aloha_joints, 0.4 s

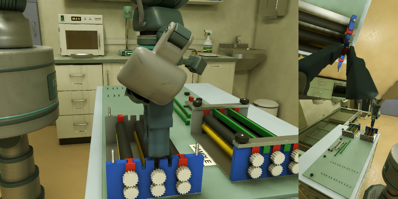R joints 57 59 73 -1 46 127, 396 -578 116, 0 -3 -100, -6 -100 3, 16. Torso joints 283. Base. Camera 296 -905 296, 24 93 -28, 97 -25 1
[1.001, 1.022, 1.280, -0.020, 0.804, 2.210, 0.18, 0.283, 0.000, 0.000, 0.000]

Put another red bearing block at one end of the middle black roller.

[1.002, 1.032, 1.281, -0.021, 0.792, 2.210, 0.11, 0.283, 0.000, 0.000, 0.000]
